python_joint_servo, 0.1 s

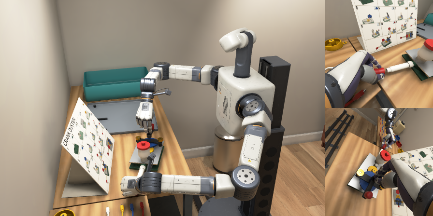R joints 87 38 -81 108 90 -61 1, 497 -23 124, 0 0 -100, 34 94 0, 0, tips 15 42 124, 24 51 125, 6 51 125, -10 41 61, -21 40 55. L joints 55 56 -55 79 113 -57 -3, 605 263 40, -23 -60 -76, -94 35 0, 8, tips 15 -30 125, 15 -61 126, 7 -45 63, -10 -43 56, -22 -42 51. Torso joints 605. Base. Camera 676 1303 926, -16 -88 -45, -98 20 -2
right.servo_j([1.521, 0.660, -1.408, 1.894, 1.568, -1.064, 0.011])
right.gripper.move(0.000)
right.move_thumb(0.015, 0.042, 0.124)
right.move_index(0.024, 0.051, 0.125)
right.move_middle(0.006, 0.051, 0.125)
right.move_ring(-0.010, 0.041, 0.061)
right.move_little(-0.021, 0.040, 0.055)
left.servo_j([0.963, 0.982, -0.955, 1.371, 1.968, -0.992, -0.053])
left.gripper.move(0.008)
left.move_thumb(0.015, -0.030, 0.125)
left.move_index(0.015, -0.061, 0.126)
left.move_middle(0.007, -0.045, 0.063)
left.move_ring(-0.010, -0.043, 0.056)
left.move_little(-0.022, -0.042, 0.051)
torso.move(0.605)
base.move(0.000, 0.000, 0.000)

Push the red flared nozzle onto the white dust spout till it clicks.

right.move_thumb(0.015, 0.045, 0.123)
right.move_index(0.023, 0.048, 0.124)
right.move_middle(0.006, 0.050, 0.124)
left.servo_j([0.943, 0.977, -0.956, 1.377, 1.961, -0.971, -0.061])
left.gripper.move(0.000)
left.move_thumb(0.016, -0.047, 0.120)
left.move_index(0.018, -0.045, 0.121)
left.move_middle(0.006, -0.044, 0.063)
left.move_ring(-0.010, -0.042, 0.056)
left.move_little(-0.022, -0.042, 0.050)
